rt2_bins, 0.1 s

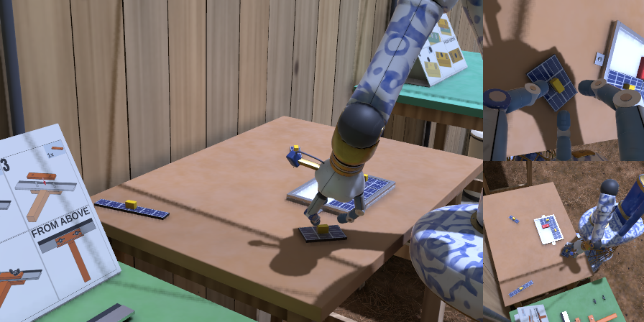R 362 164 58, 39 -34 -85, -23 -93 27, 42, tips 0 -29 147, 25 15 147, -25 15 147. Camera -203 1169 592, 57 -74 -36, -79 -62 2

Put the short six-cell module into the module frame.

0 128 128 128 128 128 128 179 128 128 128 128 128 128 128 128 128
